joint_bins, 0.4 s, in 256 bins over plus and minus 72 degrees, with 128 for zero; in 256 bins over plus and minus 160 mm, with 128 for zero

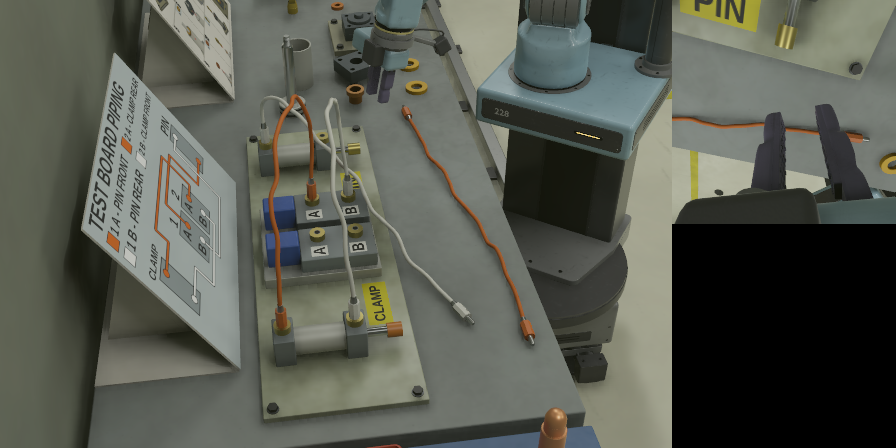R joints -12 24 -32 106 1 49 -13, 552 -114 127, 18 -10 -98, -43 -90 1, 22. Torso joints 456. Base. Camera 1678 540 909, -64 -44 -63, -53 85 -5

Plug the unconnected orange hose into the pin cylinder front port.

134 125 138 129 107 163 88 79 128 128 128 128
